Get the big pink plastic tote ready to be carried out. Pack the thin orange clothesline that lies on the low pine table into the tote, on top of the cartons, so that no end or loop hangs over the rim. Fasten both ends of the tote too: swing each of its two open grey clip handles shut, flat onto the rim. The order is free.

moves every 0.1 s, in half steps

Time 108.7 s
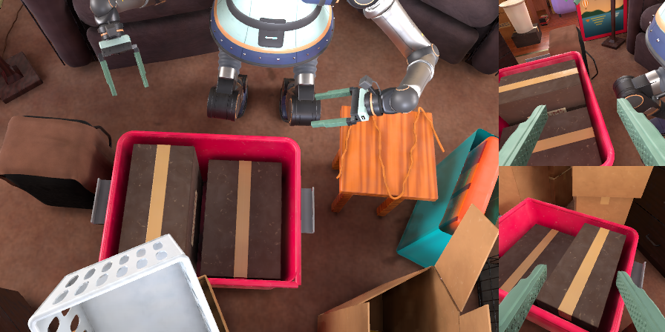C568 R420778414527555421405502470080e427788513 L547774398413548513519508598080e631777445

hold
L508504501500498497500
L521512502500492493496
L538524502501486487500
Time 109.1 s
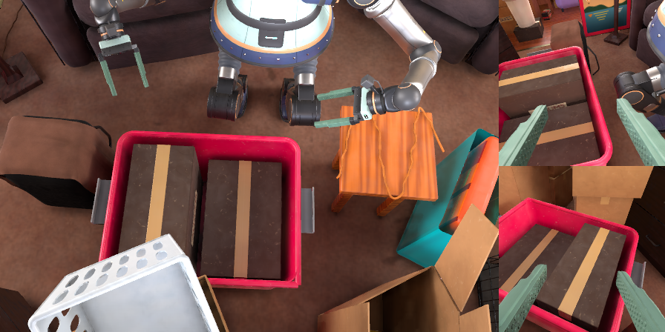C568 R420778414527555421405502470080e427788513 L550776398415551509515507599076e633776447

L555534504501480482493
L564540506503476480500
L569544506502472479496
L572548507502470479500e523482575
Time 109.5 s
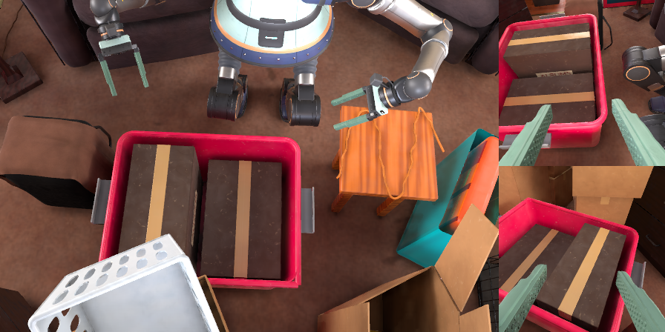C568 R420778414527554421405502470080e427788513 L565785399423564494497505600069e641770460

L570546508505470479497e509496570
L569546509507468482500
L564546510505468484497
L564546510507468485500
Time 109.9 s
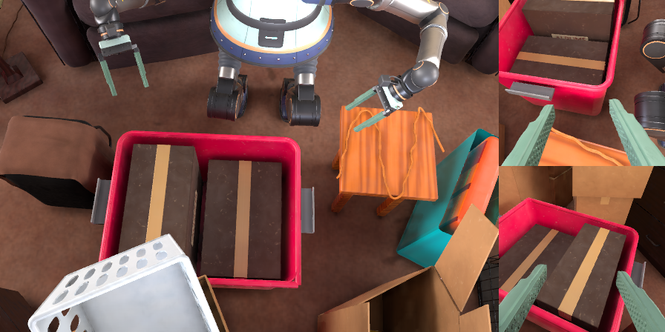C568 R420778414527554421405502470080e427788513 L579795401435573480473503596063e641771476

L561546509507466485497
L560544511508466487500
L558544512506466488496
L555544511507466490500
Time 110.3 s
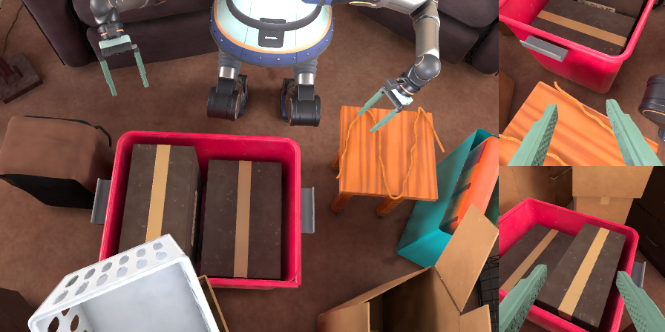C568 R420778414527554421405502470080e427788513 L592804404449580469450502586056e636774489

L551542512506464491500
L551540512507464492500
L548540515507464492495
L547540513505464494500
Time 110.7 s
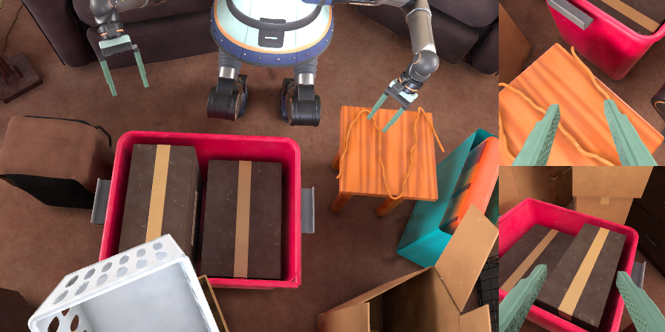C568 R420778414527555421405502470080e427788513 L603813406463584460428501570051e630776499

L545540514506466495497
L543540515508466497500
L541538515505464496500
L538536514505464496500
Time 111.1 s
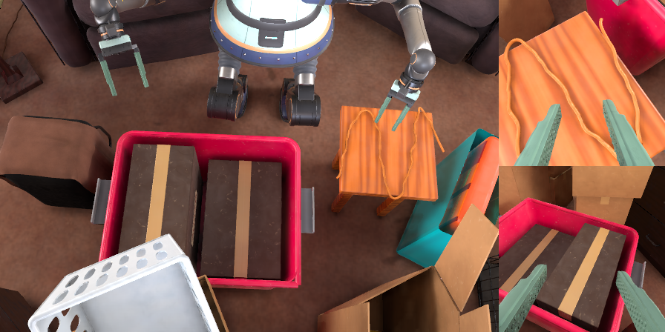C568 R420778414527555421405502470080e427788513 L612822410476587456412501548048e624778506

L533534515506466498497
L528528512504472499500e464522512
L519520509502480499500e464526504
L512512506502488499500e477516502
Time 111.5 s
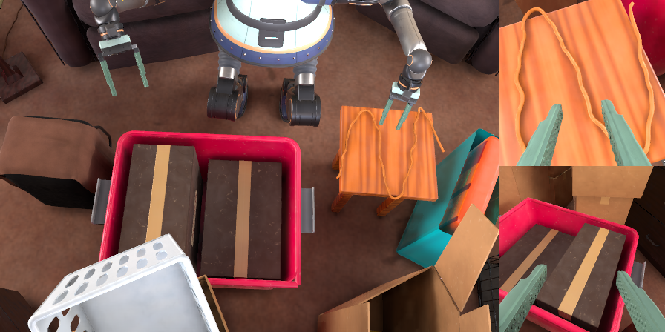C568 R420778414527555421405502470080e427788513 L618827412485588455405500531045e616783509

Le492506499
hold
hold
L497510492500500500496
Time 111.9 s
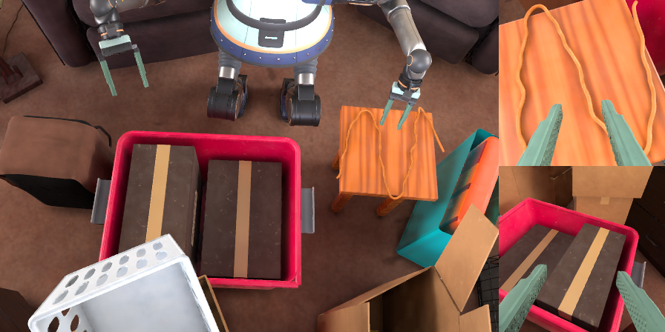C568 R420778414527555421405502470080e427788513 L618828412486588455405500530045e615783509

L493520483500500500490
L488534474
L486544471500500500495
L487550475
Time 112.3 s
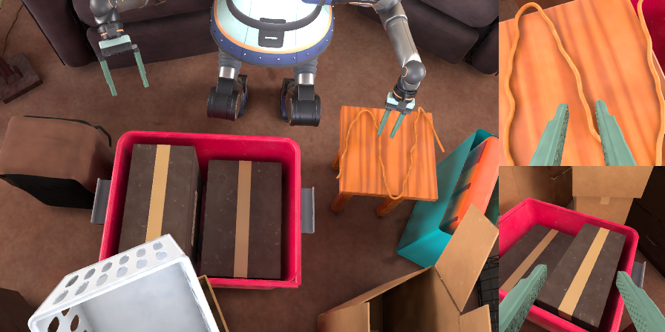C568 R420778414527555421405502470080e427788513 L615836406486588455405500530030e614787504

L490548480
L493540488
L497530492
L500516497500500500500
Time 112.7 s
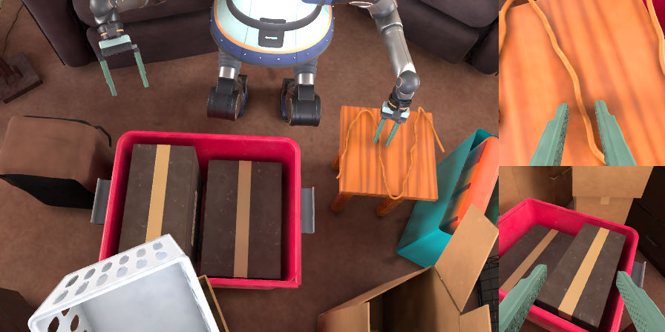C568 R420778414527555421405502470080e427788513 L614844404486588455405500530030e612790501

hold
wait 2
L500504500
L500510500
L500512500
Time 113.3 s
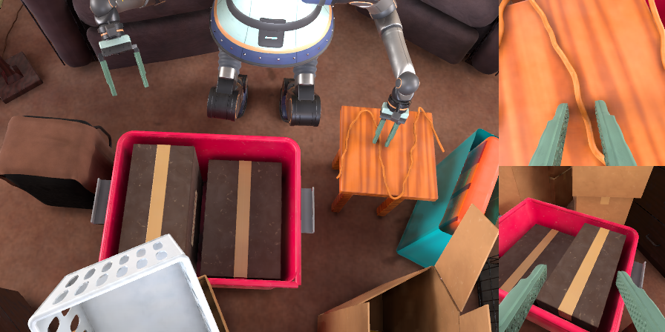C568 R420778414527555421405502470080e427788513 L614845404486588455405500530030e612791501

L500510500
L500500500
hold
hold
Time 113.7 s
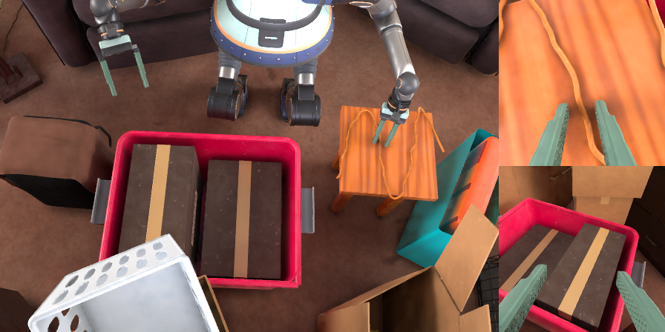C568 R420778414527555421405502470080e427788513 L614845404486588455405500530030e612791501

hold
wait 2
L500500500500500500470
hold
hold
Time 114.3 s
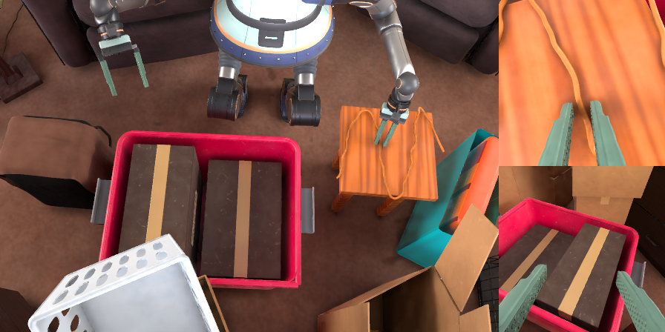C568 R420778414527555421405502470080e427788513 L614845404486588455405500530015e612791501

hold
hold
hold
L499496498
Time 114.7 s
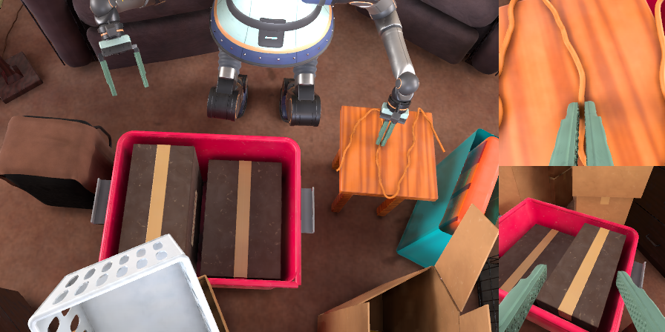C568 R420778414527555421405502470080e427788513 L614845404486588455405500530006e612791501

L494480492500506500500
L491460484498510501500
L484434475496516501500
L478414467496522501500
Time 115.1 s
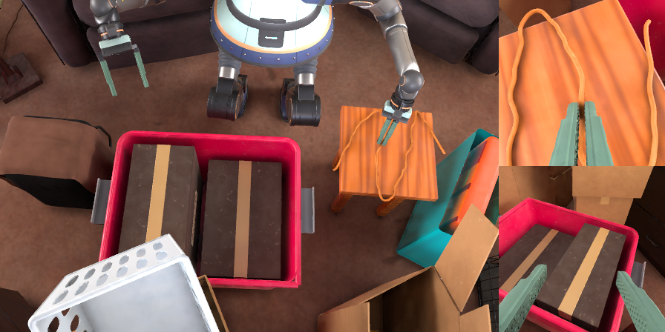C568 R420778414527555421405502470080e427788513 L612834400481587455408500539006e615790498

L474404462496524501500e551484451
L473400460495524504500e553482444
L473398460495524504500e552480435
L474398462494526502500
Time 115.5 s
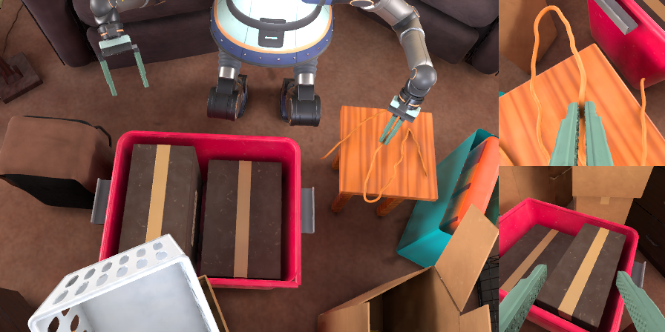C568 R420778414527555421405502470080e427788513 L606812391472586456417501555006e626786486

L473396460494526502500
L472398461495524504500
L473400463495524504500
L474398462494526502500
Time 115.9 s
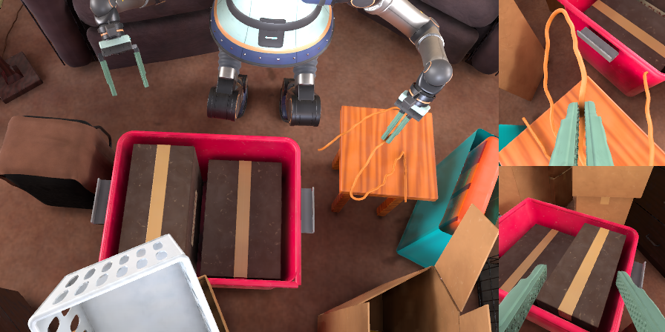C568 R420778414527555421405502470080e427788513 L600790383463584459428502570006e636779468

L473396460494526502500
L470400462494524502500
L465410466494524502500e526422434
L463418470496522501500
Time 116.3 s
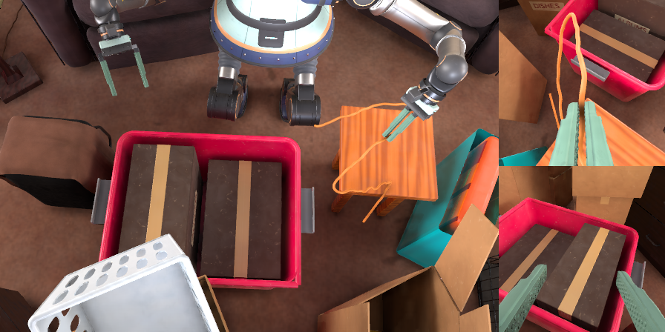C568 R420778414527555421405502470080e427788513 L593770375456583465442504582006e643763452

L458426469496522501500e501444437
L449436471494520502500
L440442472494520502500
L422448475496524501500
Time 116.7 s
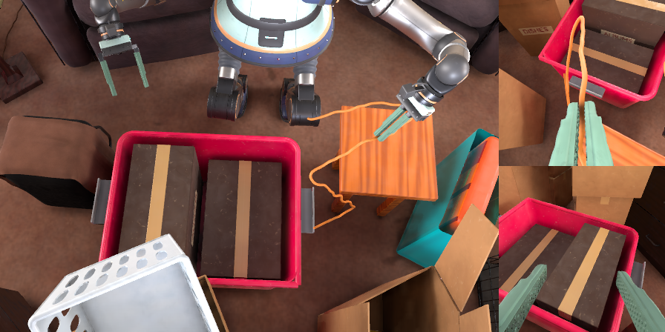C568 R420778414527555421405502470080e427788513 L582756369450582470456506590006e640755436

L406454477496524498500e448476412
L396466480498522497500e443476418
L393478482498522497500e444474430
L389490484498520497500e442474438
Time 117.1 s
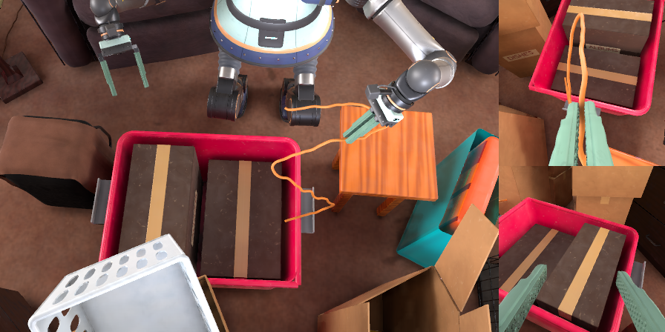C568 R420778414527555421405502470080e427788513 L559750365449583478473508596006e627750417

L392494488498518497500e437482444
L391498490498518497500
L390500492498518497500
L389500490499518498500
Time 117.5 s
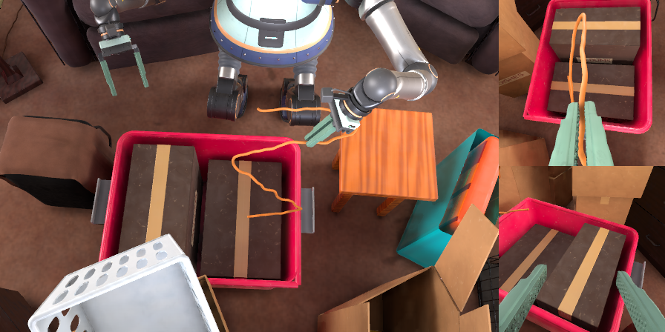C568 R420778414527555421405502470080e427788513 L535750362449584485487510599006e611746405

L391502490499518498500
L396510490498516497500
L403520489498516497500
L422542492499512498500
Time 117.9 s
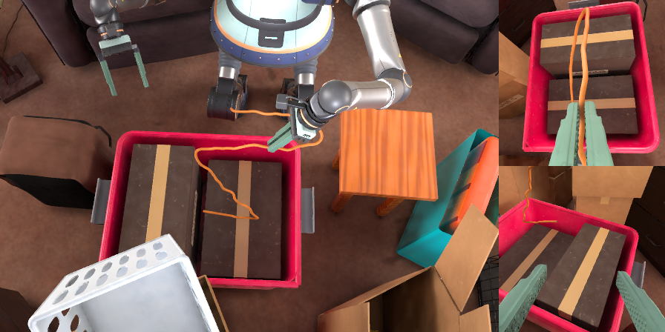C568 R420778414527555421405502470080e427788513 L513754360450586491500511599006e593743398

L444562494497508500500
L468574496498506501500
L484576499
L496578498500500500500
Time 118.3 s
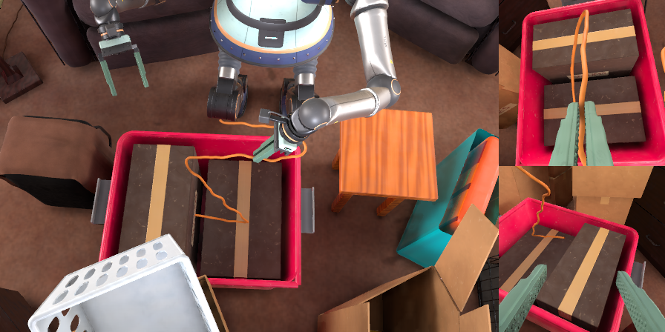C568 R420778414527555421405502470080e427788513 L506768360449586492503511599006e589751399

L499576498
L500576500
L502576499
L502576499
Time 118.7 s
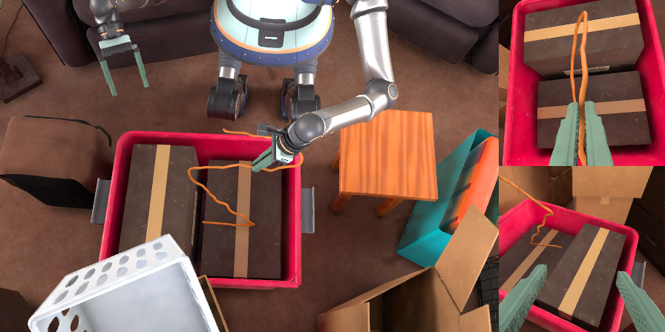C568 R420778414527555421405502470080e427788513 L506787359450586492503511599006e590760402

L500578500
L500572500
L500564500
L502552499
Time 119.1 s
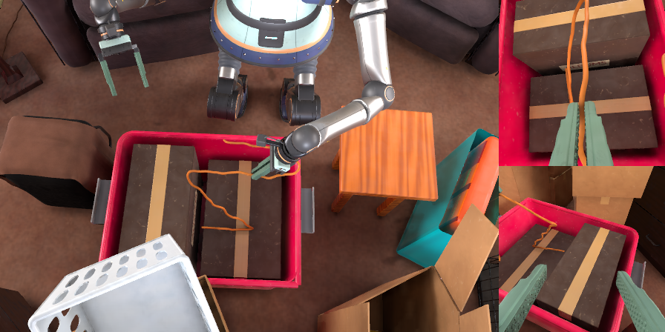C568 R420778414527555421405502470080e427788513 L506802360450586492503511599006e591767406

L502536499
L500518500
hold
hold
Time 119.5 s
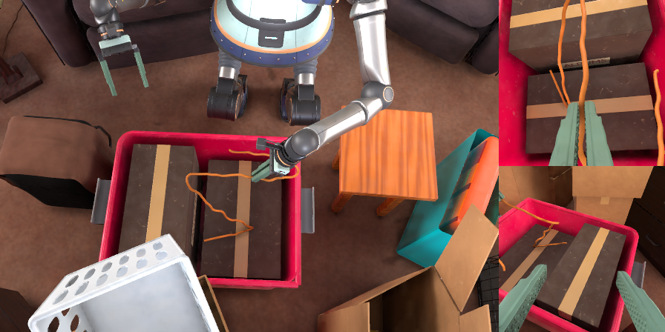C568 R420778414527555421405502470080e427788513 L506805360449586492503511599006e591770407

L500498500
hold
hold
hold
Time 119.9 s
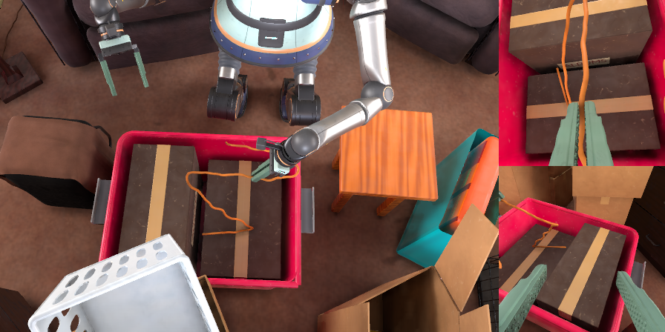C568 R420778414527555421405502470080e427788513 L506805360449586492503511599006e591769407

hold
hold
hold
hold
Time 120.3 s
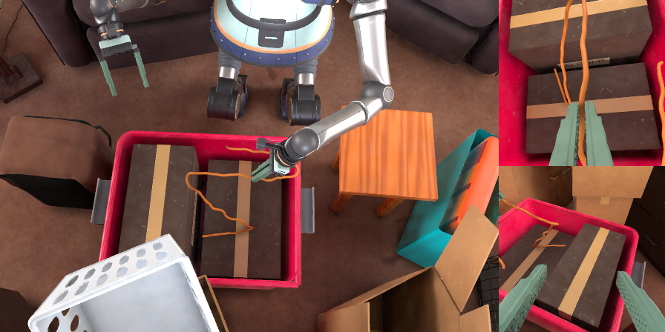C568 R420778414527555421405502470080e427788513 L506805360449586492503511599006e591769407

hold
hold
hold
hold
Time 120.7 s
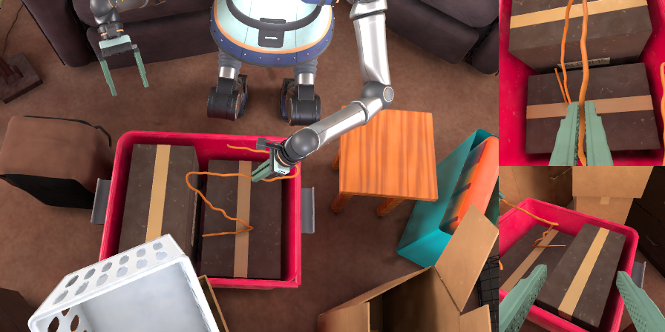C568 R420778414527555421405502470080e427788513 L506805360449586492503511599006e591769407

hold
hold
hold
hold
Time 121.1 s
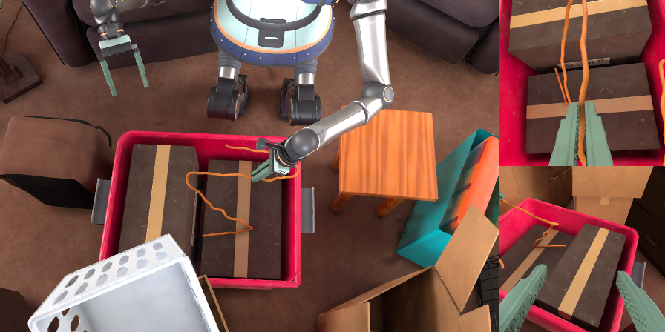C568 R420778414527555421405502470080e427788513 L506805360449586492503511599006e591769407

hold
hold
hold
hold
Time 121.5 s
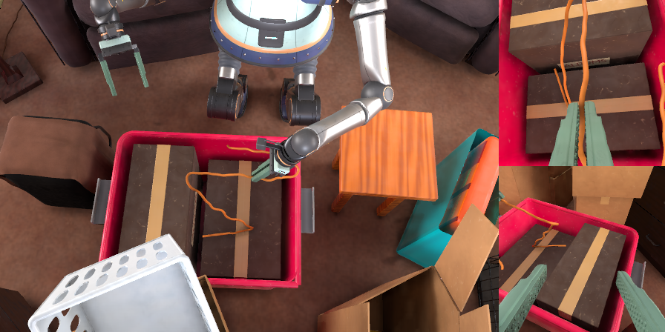C568 R420778414527555421405502470080e427788513 L506805360449586492503511599006e591769407

hold
hold
hold
hold
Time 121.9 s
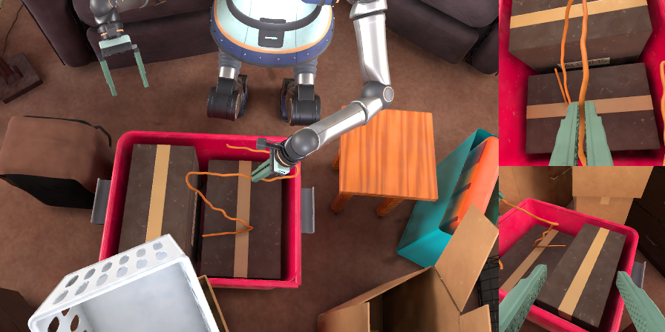C568 R420778414527555421405502470080e427788513 L506805360449586492503511599006e591769407

hold
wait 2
L500518500497500500500
L502542499493500498500
L502566499490498497500
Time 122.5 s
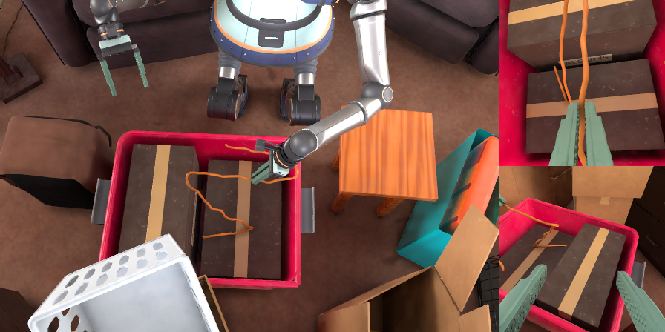C568 R420778414527555421405502470080e427788513 L506811359450586489503515599006e592771408

L500580497488498494500
L500588497486498495500
L500590497486498495500e498528521
L503590498486498495500e497526520
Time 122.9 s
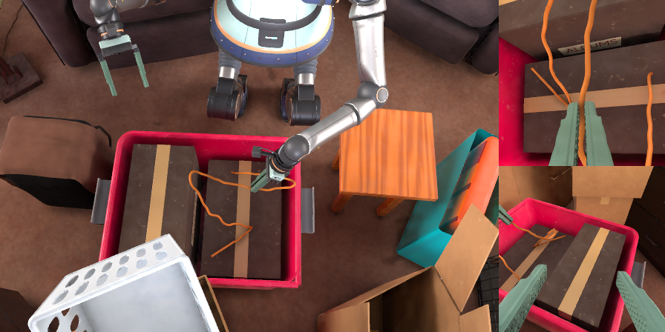C568 R420778414527555421405502470080e427788513 L506831359454587480503524597006e591778413

L503592498485498493500e491528522
L503590498485498493500
L502588499486498495500
L502592499486498495500
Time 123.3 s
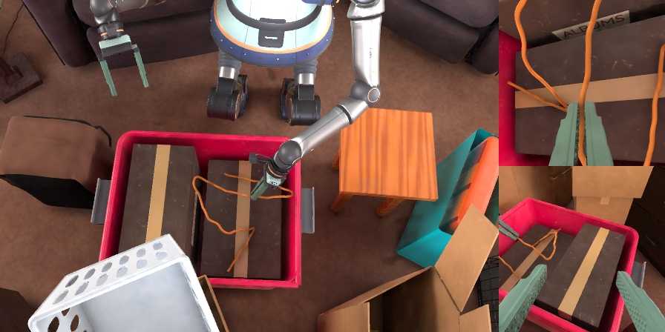C568 R420778414527555421405502470080e427788513 L507850359458586471503533594006e588784418

L502590499486498495500
L502590499486498495500
L500584497488498494500e462516516
L502570499489498495500e464510512
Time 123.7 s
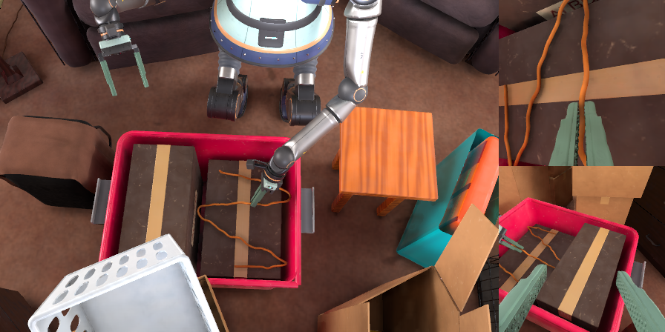C568 R420778414527555421405502470080e427788513 L507869358462585463504542591006e581789423

L502548499492500496518e473508510
L501526502496500498500e485506506
hold
L500500500
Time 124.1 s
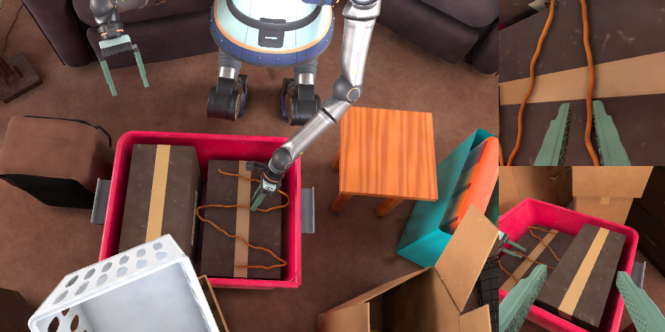C568 R420778414527555421405502470080e427788513 L507874358463584460504544590024e577791424

hold
hold
R491510494501500502487 L503482500
R481522487505502504473 L506460501
R469536478509504506500 L511436502500498500500
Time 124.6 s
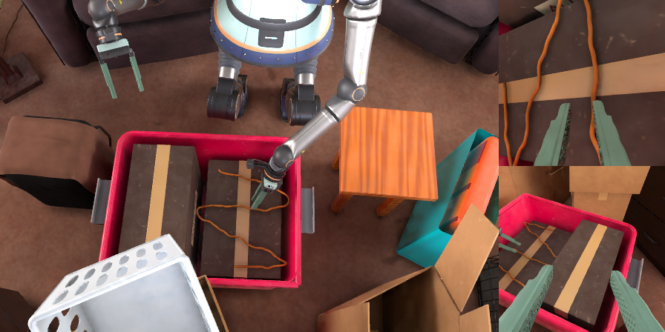C568 R417781412525557422404501471061e426788512 L508868359463584460504544590024e580791424

R457548472510504507474 L512418503
R448558466513506508500 L515404504499498498500e555484490
R443564463514506509479 L516398505e550478483
R440566462515506511500 L519396506e545474484
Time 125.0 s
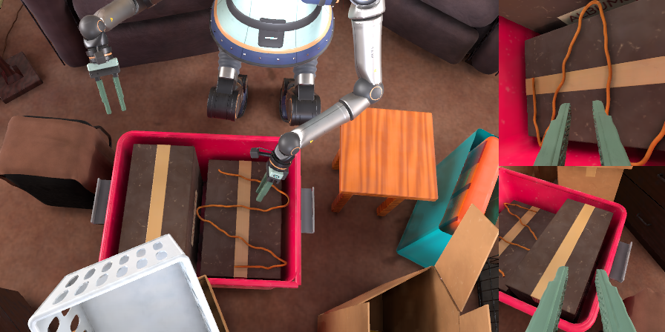C568 R406794404519566427404498474027e420786508 L512847360464584459503545589024e592788422

R441564464515506511482 L525400507500498500496e543474488
R441564464515508511500 L541408512499496498500e552474494
R441564464515508511482 L560424521500496497492
R440564462514506512500 L579448526500496497500
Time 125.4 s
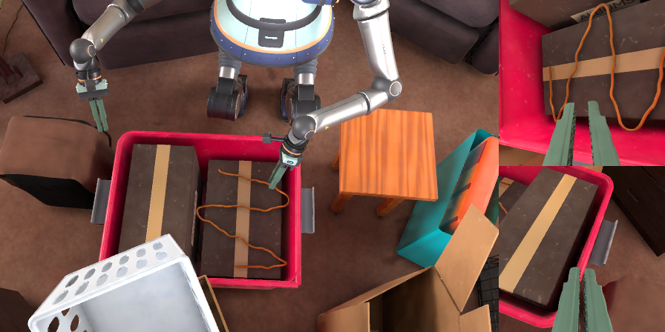C568 R393809396510575435403494478000e413783500 L522828363466584458501546589014e604782421

R443564463513506511500 L591470530500494497495
R450564465514506509500 L600488531500494497500
R455566469512506509500 L601500533500494497493e586470546
R464568472509506508500 L597514531500496497500e578466549
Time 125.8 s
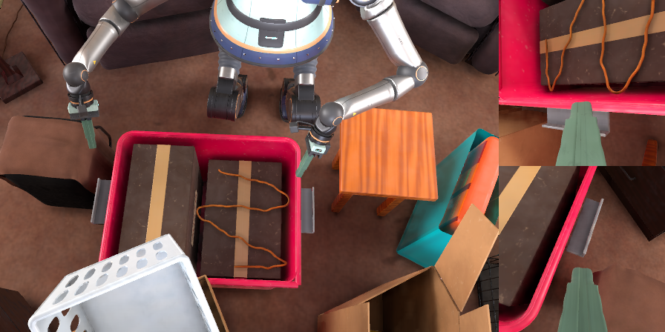C568 R383823388502581442403489481000e408781490 L544826370470585456498546589000e622777430

R474570475509504506500 L587526528500496497500e565470552
R482568476508504504500e511516457 L567546520e545484544
R490564480506504505500 L545560514499498498500e524498532
R495552484 L529558509
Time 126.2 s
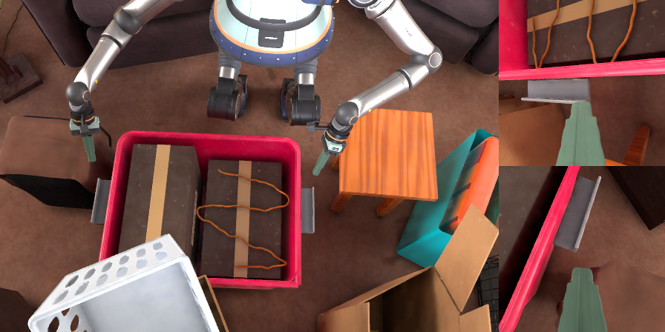C568 R380838383498585447402487482000e410784481 L557837375472585455497546589000e632774440

R497534490 L516544505
R499518496501500502500 L507524502
hold
hold
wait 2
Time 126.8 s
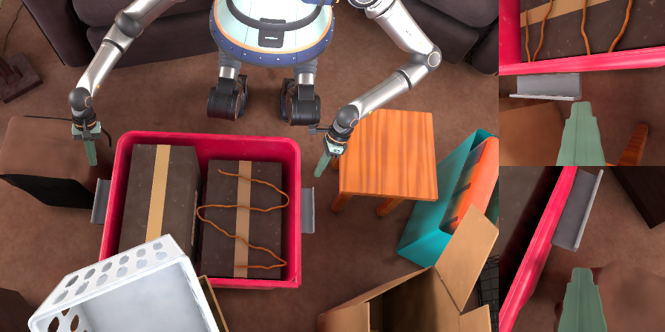C568 R379841382498585447403486482000e411785478 L558841375472585455497546589000e632775442

hold
L499500498
hold
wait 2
R503516498 L497516500
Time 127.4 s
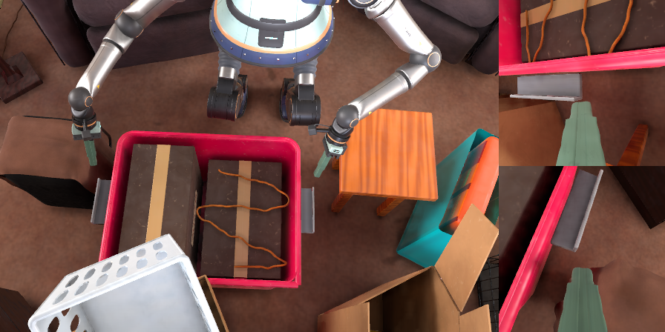C568 R379841382497585447403486482000e411785478 L558841375472585455497546589000e632775442

R505536494 L496536498
R510556490 L495558496
R511566487 L494570495
R511570485 L493572490
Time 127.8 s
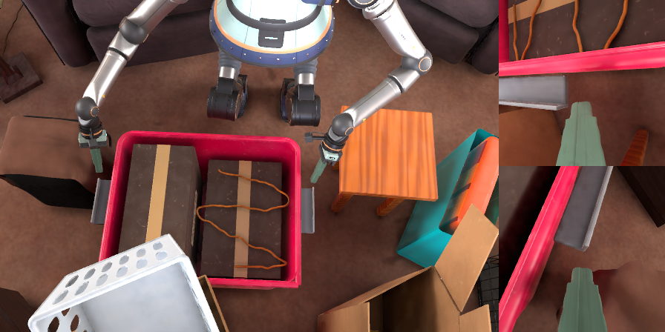C568 R381854380498585447403486482000e414788474 L556854374472585455497546589000e628780442

R511564482 L494564485e471522491
R508544474 L494544475
R501522467 L497516465
R499500471 L498492474
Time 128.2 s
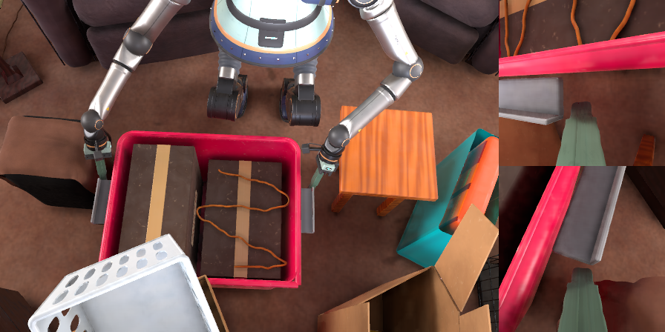C568 R383862373498585447403486482000e417789465 L556862368472585455497546589000e622784439

R499482478 L500476483
R499470488 L501466492
R499464496e496498508 L500456493
R501458494 L499454488
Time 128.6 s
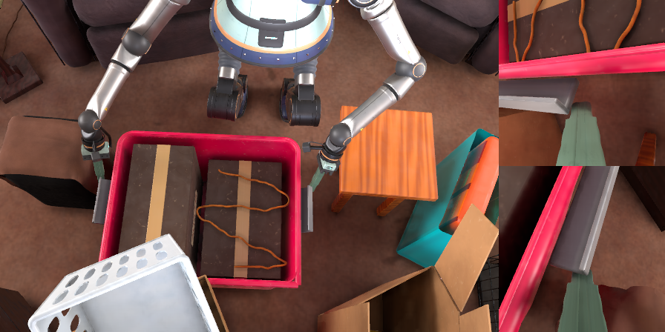C568 R383856372498585448403486482000e417788464 L555855367472585456498545589000e623782438

R501458492497502500500 L499458486498500501500
R501462484 L493470488
R502468479 L489478485
R511474477 L482486489
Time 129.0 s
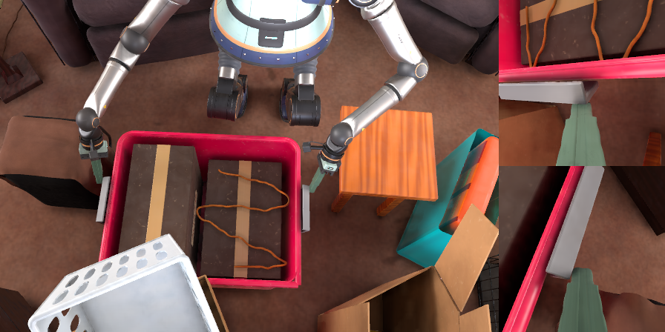C568 R384849369497585447402486483000e416788465 L554849364471585456497546589000e624780436

R518488487 L478494494
R521496492 L476500498
R521502495 L479500498
R515502497 L487500499
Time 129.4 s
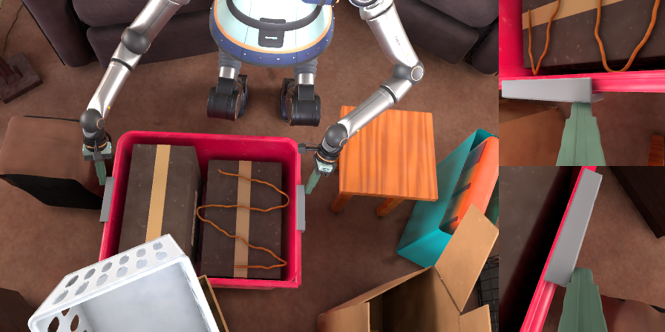C568 R387848368497585447402486483000e416788465 L551849363473585455497546589000e621781434

L487498502e498498494
hold
L487498502
R504502499 L490498503
